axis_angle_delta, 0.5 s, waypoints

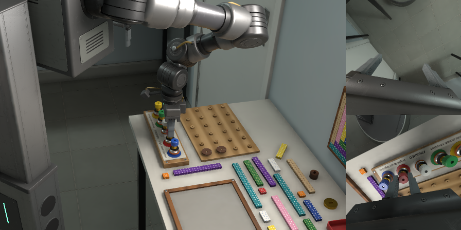R 324 -252 75, 0 0 -100, 83 56 0, 25. L 633 172 170, 0 0 -100, 0 100 0, 110. Camera -801 -832 1010, 73 37 -57, 48 -88 3

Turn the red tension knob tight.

right position: 0.0 0.0 0.1; rotation: 0.00 0.00 -1.00 34.0; gripper: 0.0
left position: 0.0 0.0 0.0
